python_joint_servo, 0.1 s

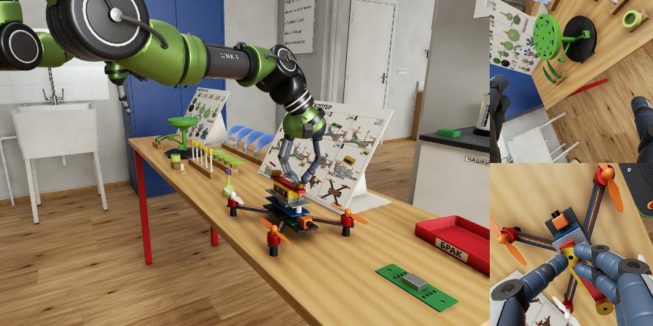R joints -5 10 76 -29 -60 -129, 568 -221 920, -4 2 -100, -79 61 4, 6, tips 0 -12 146, 12 11 147, -12 10 146. L joints 34 0 109 0 -103 0, 482 494 1065, 59 41 -70, -58 -39 -72, 126, tips 0 75 145, 12 -74 147, -12 -74 147. Torso joints 830. Base. Camera 47 -690 1148, 59 76 -27, 79 -62 -1
right.servo_j([-0.085, 0.173, 1.326, -0.500, -1.043, -2.245])
right.gripper.move(0.006)
right.move_thumb(0.000, -0.012, 0.146)
right.move_index(0.012, 0.011, 0.147)
right.move_middle(-0.012, 0.010, 0.146)
left.servo_j([0.595, 0.000, 1.901, -0.003, -1.798, 0.004])
left.gripper.move(0.126)
left.move_thumb(0.000, 0.075, 0.145)
left.move_index(0.012, -0.074, 0.147)
left.move_middle(-0.012, -0.074, 0.147)
torso.move(0.830)
base.move(0.000, 0.000, 0.000)

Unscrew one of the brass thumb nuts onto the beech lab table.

right.servo_j([-0.018, 0.124, 1.375, -0.127, -0.835, -2.936])
right.gripper.move(0.007)
right.move_thumb(0.000, -0.013, 0.146)
right.move_index(0.012, 0.010, 0.147)
right.move_middle(-0.012, 0.012, 0.147)
left.servo_j([0.595, 0.001, 1.899, -0.004, -1.799, 0.005])
